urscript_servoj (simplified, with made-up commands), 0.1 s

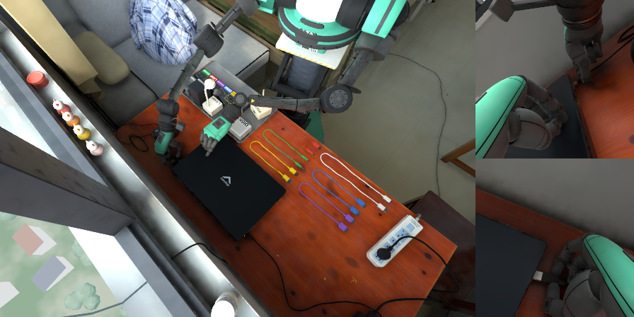R joints 61 30 -41 54 50 -53 33, 714 -257 3, 3 36 -93, 96 -27 -8, 4, tips 17 33 107, 20 59 109, 6 46 62, -10 43 56, -22 42 51. L joints 66 0 -79 72 -3 -57 73, 612 -167 38, 43 -11 -90, -86 24 -44, 0, tips 13 -47 121, 25 -51 124, 2 -49 124, -13 -51 122, -28 -89 109. Torso joints 211. Base. Camera 917 176 878, -34 -23 -91, -49 87 -3
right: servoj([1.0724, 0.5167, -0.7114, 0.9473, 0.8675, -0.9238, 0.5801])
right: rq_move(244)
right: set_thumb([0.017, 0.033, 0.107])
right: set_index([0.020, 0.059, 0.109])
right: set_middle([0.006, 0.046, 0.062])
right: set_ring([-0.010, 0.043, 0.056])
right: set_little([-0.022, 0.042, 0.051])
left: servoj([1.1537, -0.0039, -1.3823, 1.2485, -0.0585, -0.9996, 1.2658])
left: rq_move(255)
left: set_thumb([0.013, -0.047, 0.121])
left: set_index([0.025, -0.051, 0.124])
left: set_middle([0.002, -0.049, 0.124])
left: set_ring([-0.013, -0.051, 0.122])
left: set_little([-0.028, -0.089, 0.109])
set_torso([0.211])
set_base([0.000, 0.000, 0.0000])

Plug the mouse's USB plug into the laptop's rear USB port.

right: servoj([1.0458, 0.5322, -0.7120, 0.9886, 0.8336, -0.8768, 0.6033])
right: rq_move(255)
right: set_thumb([0.018, 0.039, 0.104])
right: set_index([0.021, 0.049, 0.103])
right: set_ring([-0.011, 0.043, 0.056])
left: servoj([1.1446, -0.0122, -1.3875, 1.2165, -0.0540, -0.9798, 1.2720])
left: set_thumb([0.011, -0.041, 0.122])
left: set_index([0.024, -0.050, 0.123])
left: set_middle([0.002, -0.051, 0.126])
left: set_ring([-0.013, -0.052, 0.122])
left: set_little([-0.027, -0.090, 0.109])
set_base([0.000, 0.000, 0.0002])
